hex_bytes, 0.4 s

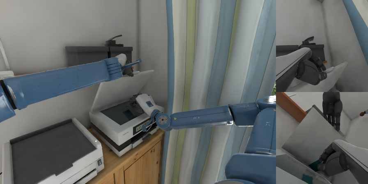R -40 367 777, -55 43 72, -26 -90 34, 0, tips 22 59 176, 30 76 178, 5 75 177, -17 71 173, -39 74 155. L -44 142 751, 34 62 71, 31 64 -70, 6, tips 22 -56 177, 30 -82 178, 6 -83 176, -18 -81 172, -39 -83 155. Camera 587, 0 33 94, 100 0 0

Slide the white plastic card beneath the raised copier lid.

7FB7C5915800801800FFF8008008008008008008008008008008008008008008007FD7FF7FF8007FF7FFFFF800800800800800800800800800800800800800800800
